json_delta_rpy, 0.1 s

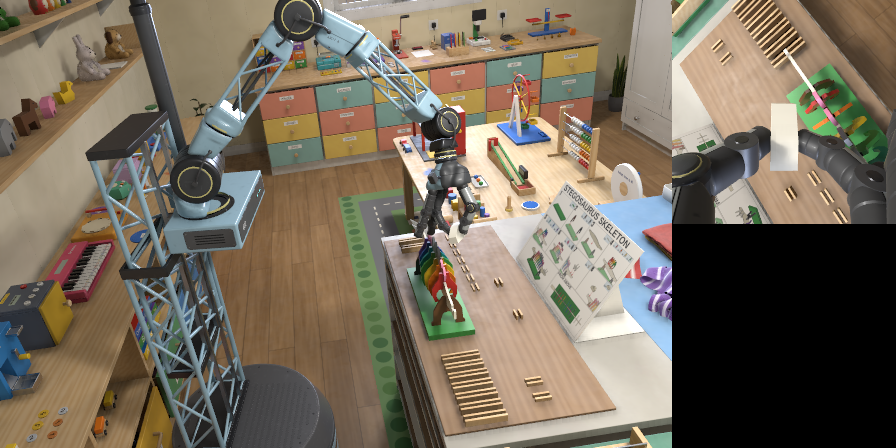R 751 -60 301, 7 -45 -89, -83 47 -31, 15, tips 0 -21 175, 30 102 174, 0 18 178, -30 96 176. Camera 612 -1371 1071, -12 87 -48, 99 7 -12

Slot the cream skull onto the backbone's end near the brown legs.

{"arm": {"position": {"x": -4.1, "y": -14.0, "z": 5.9}, "rotation": {"roll": -0.7, "pitch": -0.5, "yaw": 4.0}, "grip": 0.00}}
